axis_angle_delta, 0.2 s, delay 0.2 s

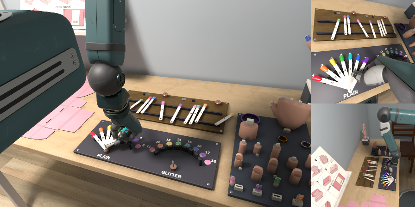R 321 39 838, -25 49 -84, 55 -64 -53, 0, tips 43 47 120, 20 45 120, 5 40 64. Base. Camera -45 -256 1273, 76 33 -56, 34 -93 -9

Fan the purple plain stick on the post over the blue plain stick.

position: 0.0 0.0 -0.2; thumb: -0.2 0.0 -0.1; index: 0.0 0.0 -0.1; middle: 0.0 0.0 0.0
base: 0.0 0.0 0.0
